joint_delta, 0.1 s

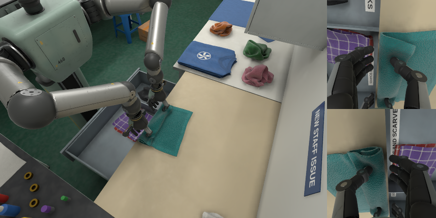R joints 101 15 -121 101 -58 3 -6, 502 -57 807, 5 2 -100, -100 1 -5, 36, tips 0 -29 145, 23 25 147, 0 25 147, -23 25 147. L joints 101 25 -121 105 -61 2 -12, 497 119 809, 3 -2 -100, 100 0 3, 35, tips 0 28 145, 23 -25 147, 0 -25 147, -23 -25 147. Torso joints 691. Base. Camera 832 -357 1592, -32 49 -81, 87 49 -4

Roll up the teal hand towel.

R499501502510498496508498t500502500i500500500m500500500r500500500 L497502500508499499505497t500496500i500500500m500500500r500500500 B500500500
